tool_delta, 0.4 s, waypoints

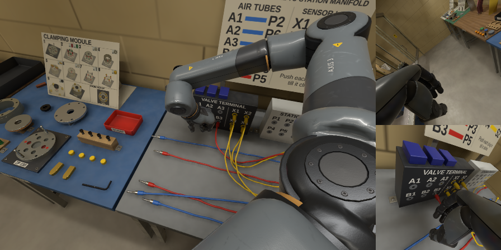R 38 516 449, -15 98 9, 92 11 37, 22, tips 17 27 124, 25 66 125, 6 66 124, -13 40 67. L -541 101 -218, -1 100 0, 99 1 -14, 22, tips 16 -28 124, 25 -66 124, 6 -66 124, -13 -40 66. Base. Head -35 48. Camera 611, 0 74 67, 100 0 0

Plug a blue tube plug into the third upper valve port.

R523432518501494444499t500500500i500500500m500501500r500500500 L500500500500500500501t500500500i500500500m500500500r500500499 B500500500
